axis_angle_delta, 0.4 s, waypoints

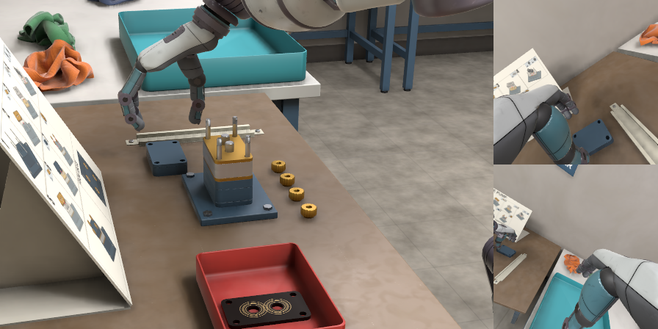R 546 -430 444, 0 0 -100, 100 0 0, 119, tips 21 -14 152, 30 130 154, 6 130 155. L 795 15 93, 2 0 -100, -99 -12 -2, 77, tips 21 -9 153, 34 -107 155, 9 -107 155. Camera 837 1342 585, -12 -91 -40, -99 13 1

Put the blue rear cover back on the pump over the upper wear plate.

right position: -0.1 0.0 0.1; rotation: 0.08 0.94 0.32 0.1
left position: 0.5 -0.7 -1.4; rotation: -0.32 -0.67 -0.66 0.5; gripper: 7.7; thumb: 0.1 0.0 0.0; index: 0.0 0.0 0.0; middle: 0.0 -0.1 0.0
